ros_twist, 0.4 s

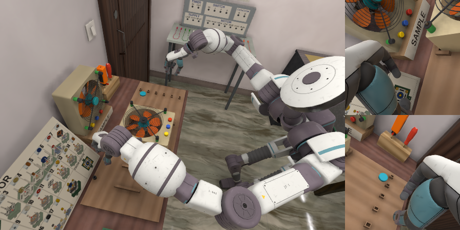R 620 -490 1016, -1 -1 -100, 94 -35 0, 13, tips 22 34 153, 23 82 154, 9 54 93. L 1020 -8 927, 26 14 -96, -47 88 0, 32, tips 24 -23 135, 23 -96 143, 9 -55 93. Base. Camera 860 443 1697, -20 -64 -74, -98 17 11

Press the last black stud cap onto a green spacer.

right_twist: {linear: {x: 0.000, y: 0.000, z: 0.000}, angular: {x: 0.00, y: 0.00, z: 0.00}}
right_gripper: {position: 0.013}
right_thumb: {thumb_x: 0.000, thumb_y: 0.000, thumb_z: 0.000}
right_index: {index_x: 0.000, index_y: 0.000, index_z: 0.000}
right_middle: {middle_x: 0.000, middle_y: 0.000, middle_z: 0.000}
left_twist: {linear: {x: 0.045, y: 0.070, z: -0.050}, angular: {x: 0.19, y: -0.41, z: -0.36}}
left_gripper: {position: 0.021}
left_thumb: {thumb_x: 0.001, thumb_y: -0.018, thumb_z: -0.002}
left_index: {index_x: 0.003, index_y: 0.016, index_z: -0.006}
left_middle: {middle_x: 0.000, middle_y: 0.000, middle_z: 0.000}
cmd_vel: {linear: {x: 0.000, y: 0.000}, angular: {z: 0.000}}
